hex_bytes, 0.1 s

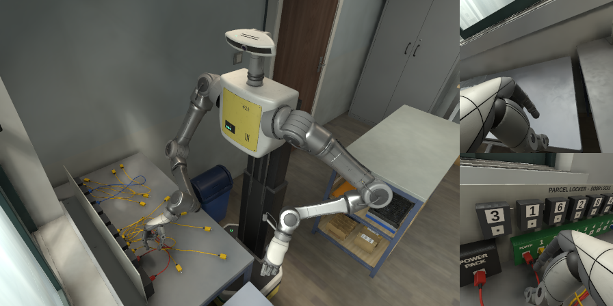R -279 1061 712, -1 87 -50, -100 -1 2, 17, tips 15 27 134, 17 75 135, 6 46 80, -11 44 71. L 181 1029 611, -17 98 6, 30 0 95, 18, tips 15 -27 135, 16 -75 136, 7 -47 80, -11 -43 72. Base. Camera 1146, 3 61 79, 100 -4 0

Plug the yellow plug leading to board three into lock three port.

82C7838128797F7740D54800800800800800800800800800800800800800800800800800800D42800800800800800800800800800800800800800800800
